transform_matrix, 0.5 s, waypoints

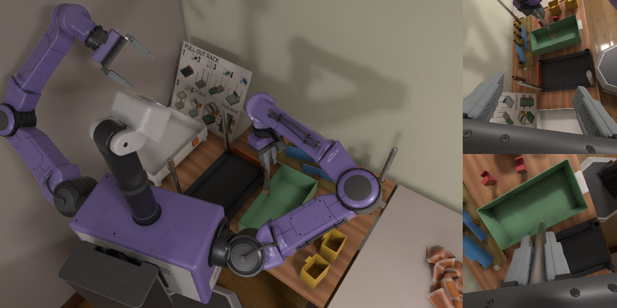R 393 -200 295, -8 -14 -99, -85 53 -1, 18. L 403 187 547, 12 -70 -71, -73 42 -54, 94. Base. Camera -278 -378 1186, 58 26 -77, 35 -94 -5
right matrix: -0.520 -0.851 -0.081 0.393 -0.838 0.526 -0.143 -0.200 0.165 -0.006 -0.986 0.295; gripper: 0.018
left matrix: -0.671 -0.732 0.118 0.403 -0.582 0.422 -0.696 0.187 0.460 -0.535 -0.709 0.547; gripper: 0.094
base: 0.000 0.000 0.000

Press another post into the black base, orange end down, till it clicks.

right matrix: -0.529 -0.844 -0.089 0.271 -0.833 0.536 -0.137 -0.065 0.163 0.002 -0.987 0.241; gripper: 0.000
left matrix: -0.671 -0.732 0.118 0.403 -0.582 0.421 -0.696 0.188 0.459 -0.536 -0.708 0.547
